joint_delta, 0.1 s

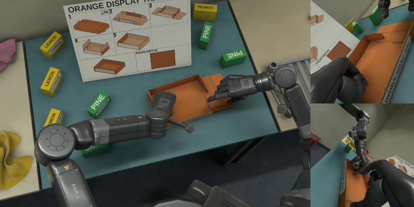R joints 45 47 -22 91 115 -80 -63, 485 -208 871, 5 49 -87, 7 87 49, 51, tips 15 2 124, 15 91 125, 6 44 74, -10 40 66, -22 39 60. L joints 105 18 -114 105 43 -53 84, 517 -36 795, 10 -5 -99, -89 44 -11, 0, tips 21 -44 81, 18 -46 124, 6 -43 74, -10 -40 66, -22 -39 60. Torso joints 192. Base. Camera 104 102 1939, 36 -8 -93, -20 -98 1

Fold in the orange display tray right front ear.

R456508508492519476443501t500500500i500500500m500500499l500500499 L487494491493495502501501t501499501i498485504m500500500r500501500l500500500 B500500500
